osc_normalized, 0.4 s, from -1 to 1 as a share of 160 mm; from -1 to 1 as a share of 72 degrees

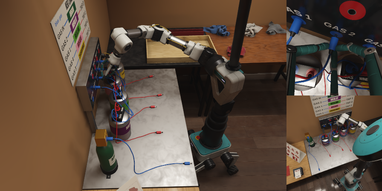R 759 -312 291, 51 -16 -84, -44 -90 -9, 9, tips 0 -19 198, 7 5 197, -5 3 196. Base. Camera 848 792 1181, -22 -68 -70, -94 33 -2

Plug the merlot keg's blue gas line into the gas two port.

[0.069, -0.026, -0.003, -0.010, -0.044, -0.007, 0.73, 0.000, 0.012, -0.007, -0.020, -0.013, -0.012, 0.022, -0.010, -0.013, 0.000, 0.000, 0.000]
